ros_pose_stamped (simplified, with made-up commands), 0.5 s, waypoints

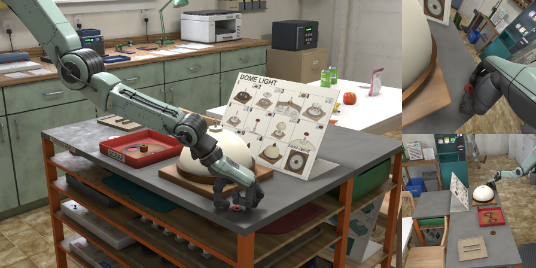R 628 -384 1, 0 0 -100, 90 -43 0, 23, tips 22 27 128, 23 85 130, 8 52 90, -13 48 79. Base. Camera 148 -1456 606, 32 90 -31, 94 -33 -1
pose: {position: {x: 0.6281, y: -0.3836, z: 0.0011}, orientation: {x: -0.844, y: -0.536, z: 0.001, w: 0.002}}
gripper: {position: 0.0226}
thumb: {thumb_x: 0.0223, thumb_y: 0.0268, thumb_z: 0.1284}
index: {index_x: 0.0226, index_y: 0.0850, index_z: 0.1305}
middle: {middle_x: 0.0081, middle_y: 0.0520, middle_z: 0.0897}
ring: {ring_x: -0.0135, ring_y: 0.0484, ring_z: 0.0795}
base: {forward: 0.0000, left: 0.0000, turn_left: 0.000}

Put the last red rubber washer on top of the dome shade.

pose: {position: {x: 0.6282, y: -0.3831, z: -0.0038}, orientation: {x: -0.845, y: -0.535, z: 0.000, w: 0.001}}
gripper: {position: 0.0065}
thumb: {thumb_x: 0.0233, thumb_y: 0.0397, thumb_z: 0.1262}
index: {index_x: 0.0247, index_y: 0.0727, index_z: 0.1269}
middle: {middle_x: 0.0081, middle_y: 0.0520, middle_z: 0.0857}
ring: {ring_x: -0.0135, ring_y: 0.0484, ring_z: 0.0753}
